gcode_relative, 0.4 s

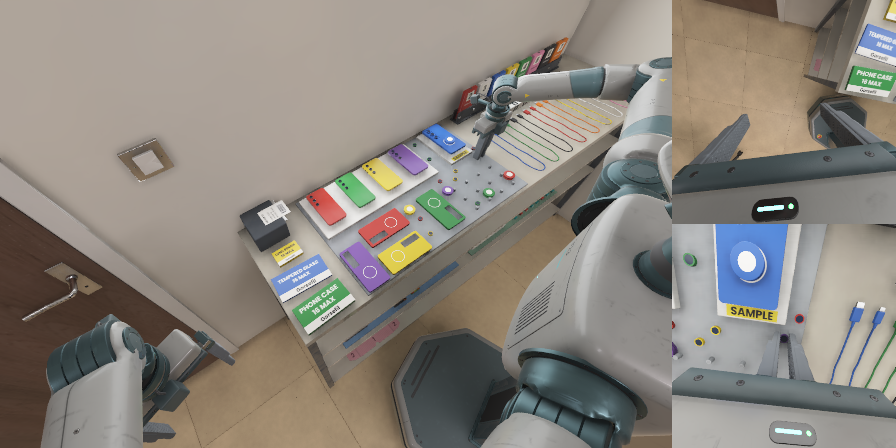R 398 -622 22, 0 0 -100, -34 -94 0, 15. L 541 480 253, 0 0 -100, 0 -100 0, 128. Base. Camera 270 375 866, 38 -43 -82, -81 -59 -6

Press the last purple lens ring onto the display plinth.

T1 G91 G1 X4.8 Y3.8 Z22.0 A0.1 B0.1 C0.0 S6.7
